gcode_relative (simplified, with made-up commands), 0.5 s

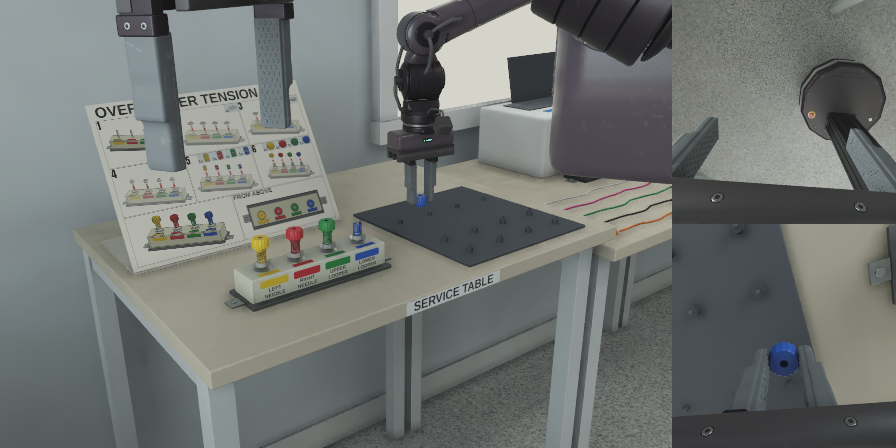R 417 -370 933, -1 0 -100, 66 75 -1, 25. L 286 393 1221, 0 0 -100, 0 -100 0, 110. Base. Camera 37 742 1308, 42 -84 -34, -90 -43 -3

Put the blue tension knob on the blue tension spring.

T1 G91 G1 X20.1 Y61.6 Z17.0 A0.0 B0.1 C59.5 S0.3
T2 G91 G1 X-0.1 Y0.4 Z-0.1
